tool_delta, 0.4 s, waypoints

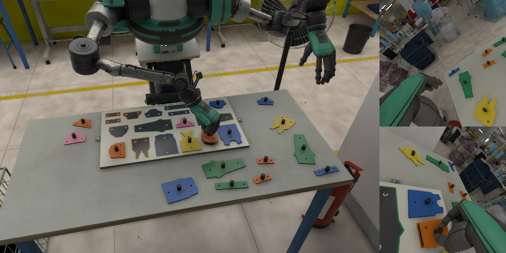R 71 747 786, 0 100 0, 89 0 -46, 2, tips 15 35 124, 16 58 125, 7 45 63, -10 42 56, -22 42 51. L 424 556 890, -1 100 0, -26 -1 96, 96, tips 15 12 123, 21 -106 124, 4 -106 125, -12 -107 122, -28 -104 102. Base. Camera 783, 0 68 74, 100 0 0

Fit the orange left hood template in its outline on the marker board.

R501500508500500502498t501511497i502490496m500500500r500500500l501499500 L500500500 B500500500
